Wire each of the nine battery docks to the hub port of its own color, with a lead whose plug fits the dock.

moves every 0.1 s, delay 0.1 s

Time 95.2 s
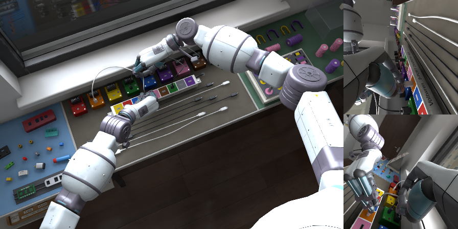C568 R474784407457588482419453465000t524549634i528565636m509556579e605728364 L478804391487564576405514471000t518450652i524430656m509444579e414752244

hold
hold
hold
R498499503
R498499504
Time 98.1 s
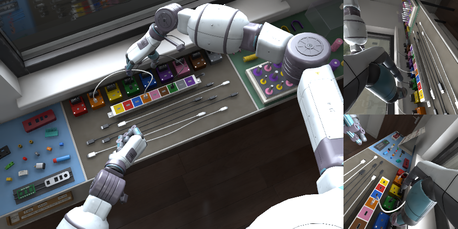C568 R476773409495600499408495461049t521510653i521605655m509554593e598700373 L462778340465566566421516441007t521462653i523422655m509446593e412752190

R503472501 L460497468500488501500
R504468500e506482503 L460497469500488500500
R505463499e508478503 L462498470500489500500
R507455497e511475503 L469498476500491501500
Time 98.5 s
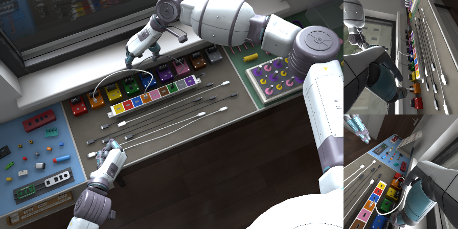C568 R477759409495600499408495461049t521510653i521605655m509554593e601694374 L445776326454566560431516429007t521462653i523422655m509446593e412742172

R508454495e512476502 L479499483499494501500
R508461496e510480501 L488500492499496501500
R505472497e506486500
R502487499
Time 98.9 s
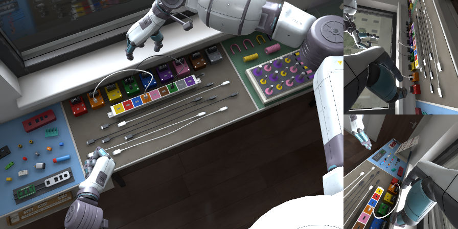C568 R480741407495600499408495461049t521510653i521605655m509554593e607684375 L437775319450566556437516424007t521462653i523422655m509446593e413737163

L500501501500500500500
hold
hold
hold
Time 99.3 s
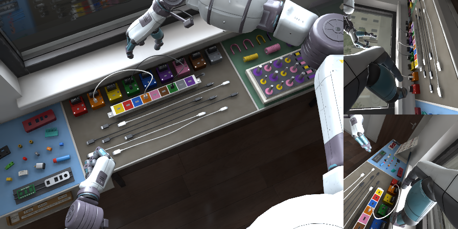C568 R481739407495600498408495461049t521510653i521605655m509554593e607682375 L437775320450566556437515424007t521462653i523422655m509446593e414738163

hold
R501501499
R501502498
hold
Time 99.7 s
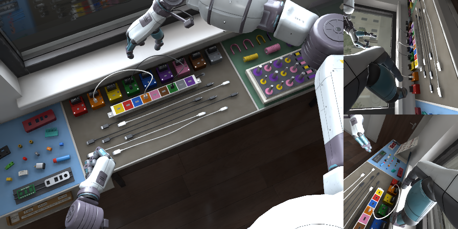C568 R481739406495600498408495461049t521510653i521605655m509554593e608682375 L437775320450566556437515424007t521462653i523422655m509446593e414738163

R501501499
hold
hold
R502503489500504499500t500502500 Lt500502500i500498500
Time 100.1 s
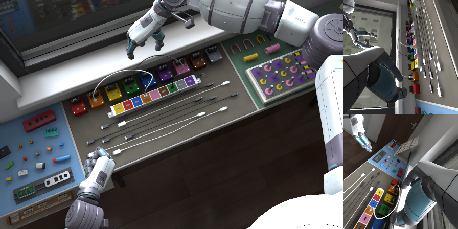C568 R481740406495600498408495461049t521510653i521605655m509554593e608682375 L437775320450566556437515424007t521462653i523422655m509446593e414738163

R505505476499509499500t500506494i500496496 Lt500504500i499496500
R509507463499514500500t502510486i501493490e533489497
R512508454499517500500t502511481i502491485e536483496
R512509449499518500500t502508486i503491485e533479495 Li500499500
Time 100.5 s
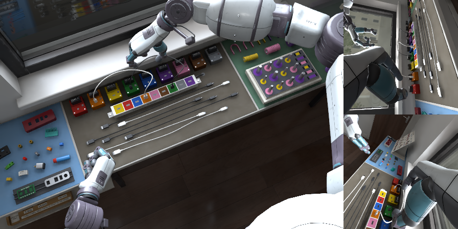C568 R484743395496600498403496476037t523519644i522598648m509554593e616680374 L437775320450566556437516424013t521465653i523419655m509446593e414738163

R511510449499518501500t501507493i502491490e527477495
R510511452498518500500t501508498i502491495
R509513455498518500500t500510499i501491499e514491496
R507517461498519500500t500507500i501490500e510510498
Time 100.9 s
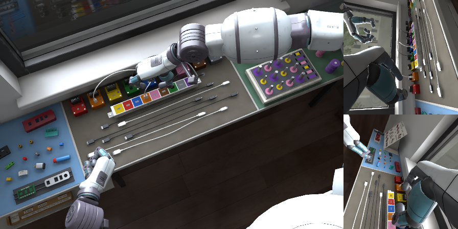C568 R489747374496600499400496502021t524529633i525587635m509554593e627670372 L437775320450566556437516424013t521466653i523418655m509446593e413738163

R505521465498519499500i501495500e504520500
R502525472499519499500t500505500i501495500e497524502
R498525479499519500500t500500499i500499500e492526502
R495532485499519500500t500498499i500495499m500500498e487532502
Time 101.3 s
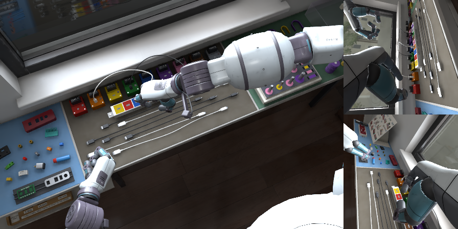C568 R490756360496600498405496530009t524537633i526579635m509554593e629676372 L437775320449566556437515424013t521466653i523418655m509446593e414738163

R493535490499519500500t500498500i500498500m500500501e483536502
R491537493499519500500t500503500m500500501e479537501
R491540496499519499500m500500501e477538500
R490540497500519499500t500504500e475537498
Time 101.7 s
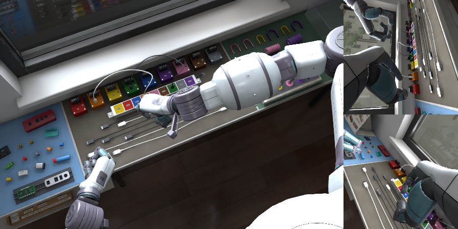C568 R487772356495600497417497556009t524536633i526577635m509554593e623691373 L437775320450566556437515424013t521466653i523418655m509446593e413738163

R490541497500519499500t500501499i500498499m500500499e474537496
R490541497500519499500t501504498i501494497m500500497e473537495
R490540497500520499500t500501500i500500501m499500500e473537493
R490541497500520499500t500502500i500499500m500500501e472537492
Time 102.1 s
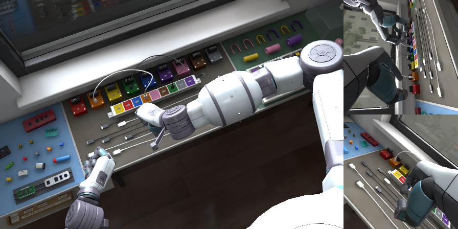C568 R483788355495600498436499577003t524540632i527573634m509554591e612707371 L437775320449566556437515424013t521466653i523418655m509446593e414738163

R490540497500519499500t499500502i499503502e472535490
R492543497500516499500t500500501e475535488
R493543498500514500500e479532487
R496538499500509500500i500501500e486525489
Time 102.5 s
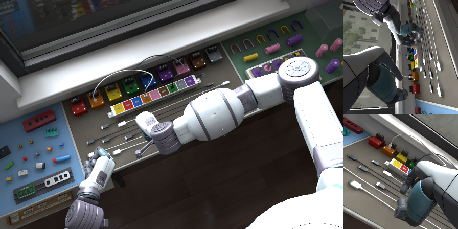C568 R479806353495600498458500591004t524540633i526576636m509554593e601722367 L437775320449566556437515424013t521466653i523418655m509446593e414738163

R498529499e492517492
R500516500500501500500
R501507500
hold
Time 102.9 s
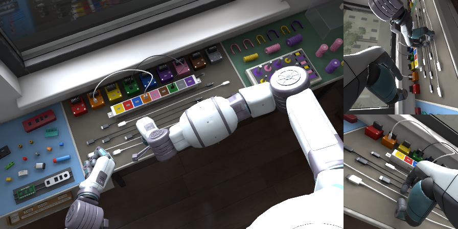C568 R478816353495600498464500593005t524540633i526576636m509554593e597730363 L437775320450566556437515424013t521466653i523418655m509446593e414738163

R500500500
hold
R504503499
R508506497500501500500
R508508495
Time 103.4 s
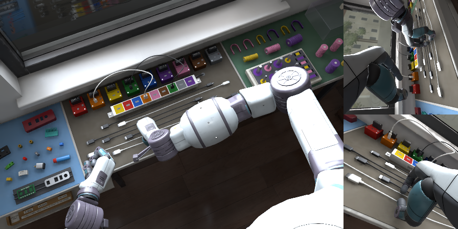C568 R479817353495600498464500593005t524540633i526576636m509554593e598730363 L437775320450566556437515424013t521466653i523418655m509446593e414738163

R504506495
R502505495
R501504495
R501503497
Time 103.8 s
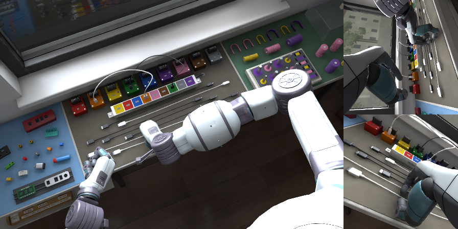C568 R481820351495600498464500593005t524540633i526576636m509554593e599732362 L437775320450566556437515424013t521466653i523418655m509446593e414738163

hold
hold
R500501499t500502500i500499500
Rt500505500i501495500
R500501498
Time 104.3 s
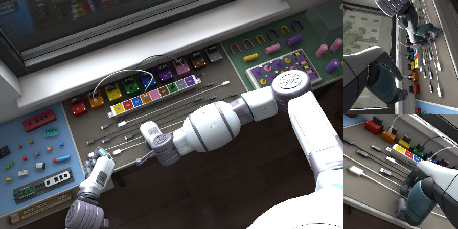C568 R481820350495600498465500593004t524541633i527576635m509554593e599733362 L437775320450566556437515424013t521466653i523418655m509446593e414738163

Rt500504500i501495500
Rt500503500i500495500
R501500499t500503500
Rt500503500i500496500
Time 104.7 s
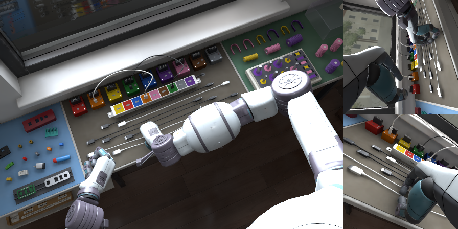C568 R481820350495600498465500593000t524546633i527570635m509554593e599733362 L437775320450566556437515424013t521466653i523418655m509446593e414738163

Rt500504500i501496500
R500501500t500504500i501496500
Rt500504500i501496500
Rt499504500i500495499
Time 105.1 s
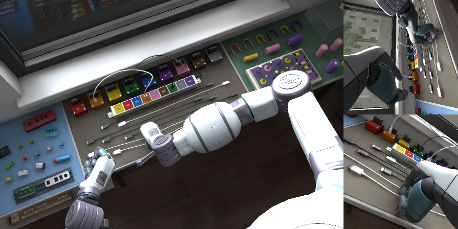C568 R482820350495600498465500593000t524549634i528566636m509554593e600733362 L437775320450566556437515424013t521466653i523418655m509446593e414738163

R499500499t500502499i500500499
R499498500t500504497i500496497m500500499e497497502
R501493501t501508495i502492495m500500496e499494504
R505484503t501511494i502488494e505489505
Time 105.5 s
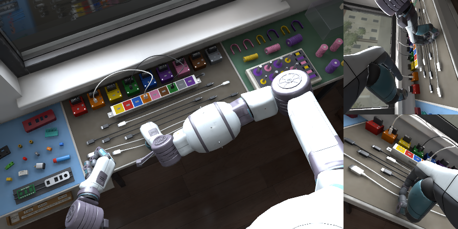C568 R482819350495600498465500593000t524550634i528566636m509554592e599733362 L437775320450566556437515424013t521466653i523418655m509446593e414738163

R512476505500499500500m500500496e515484507
R522468511501496500500m500500496e527475510
R530465514500493499500m500500496e538470511
R532462517500491499500m500500496e544466510
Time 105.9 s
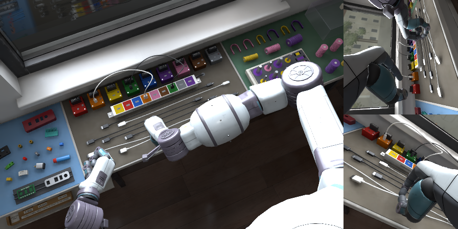C568 R488808353495600499461499592000t524550634i528565636m509555587e605726365 L437775320450566556437516424013t521466653i523418655m509446593e414738163

R533461517500491500500m500500496e546464507 L500500500
R534462516500490500500m500500496e549463503
R535463516500487500500m500500496e551462499
R536465514500485499500
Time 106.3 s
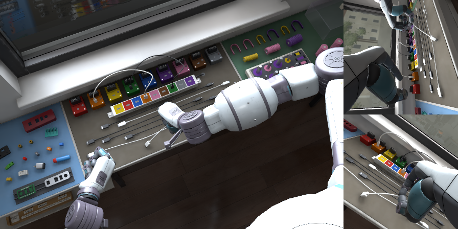C568 R503792359496600499448499585000t524550634i528565636m509555582e625711368 L437775320450566556437516424013t521466653i523418655m509446593e414738162

R537467513500483499500m500501498
R535469512500482500500
R534471511500482500500m500501499e549464485 L504500502500501500500
R534472510500481500500 L514501506500503500500
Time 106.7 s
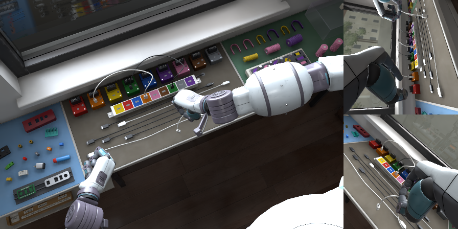C568 R518778365497600499428498570000t524550634i528565636m509556579e648696364 L437775320450566556436516424013t521466653i523418655m509446593e413738162

R534471511500481499500 L526501512500506500500
R534471511499481499500 L538501518500509500500
R533471512499482500500 L546501522500511500500e498519532
R534472512500482500500 L549501523500512500500e500521536
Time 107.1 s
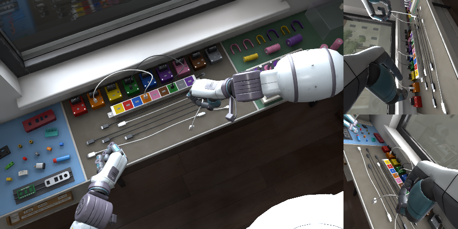C568 R532765369498600499412499547000t524550634i528565636m509556579e666682356 L450776326456566561429516431013t521466653i523418655m509446593e413742169

R534472512500481500500 L549501522500513500500e500520538
R534472512500481499500 L549502522499513500500
R534472512500482499500 L548502523499512499500
R533470511500482499500 L548501524500512499500
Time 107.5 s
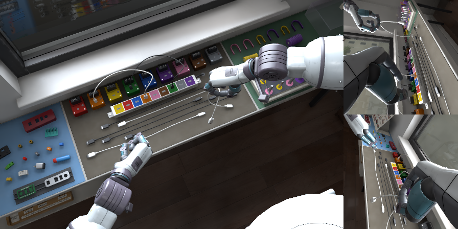C568 R545755373498600499403498525000t524550634i528565636m509556579e680674346 L469777334465566567419515443013t521466653i523418655m509446593e413752185

R532471511499481499500 L549502523500513499500
R528470510499481499500 L549501523500513499500
R522468508500482499500e505493494 L548501523500512500500
R514466505500482499500e499490500 L548502523500512500500
